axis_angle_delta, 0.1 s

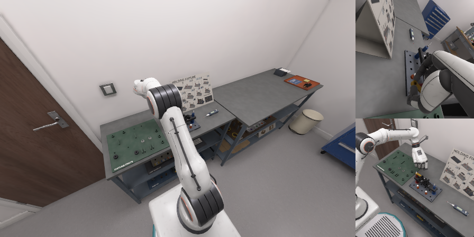R 663 -120 105, -1 0 -100, -45 -89 0, 5, tips 24 48 154, 26 85 156, 9 64 89, -15 60 80, -31 60 72. Base. Head -28 45. Camera 14 118 745, 63 -34 -70, -47 -88 0

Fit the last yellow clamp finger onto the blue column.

position: -0.6 -3.9 1.1; rotation: 0.00 0.01 -1.00 9.0; gripper: 0.0; thumb: 0.0 0.5 -0.2; index: 0.0 -0.4 -0.3; middle: 0.0 0.0 0.0; ring: 0.0 0.0 0.0; little: 0.1 0.0 0.0
base: 0.0 0.0 0.0
head: 0.1 0.0
